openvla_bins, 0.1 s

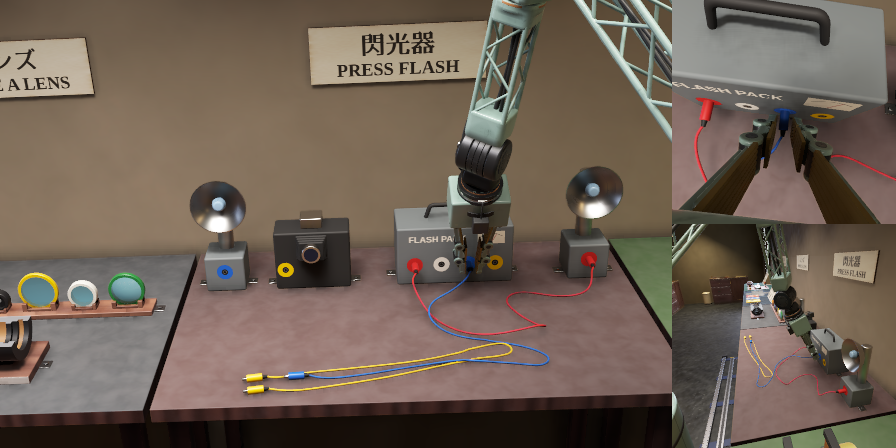R 298 84 1929, 4 64 76, 100 -3 -3, 23. Camera 962, -4 -91 -42

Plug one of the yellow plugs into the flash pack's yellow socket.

126 127 119 128 126 127 33
